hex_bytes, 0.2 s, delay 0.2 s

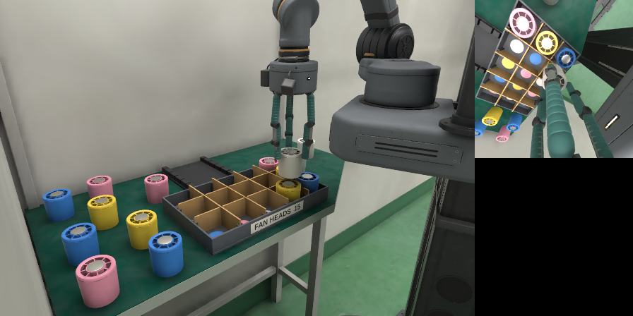R 120 248 689, 2 100 1, 88 -2 47, 56. Base. Camera 389, 0 36 93, 100 1 0

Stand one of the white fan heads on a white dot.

7956B981280E7FD7EE9BD800800800
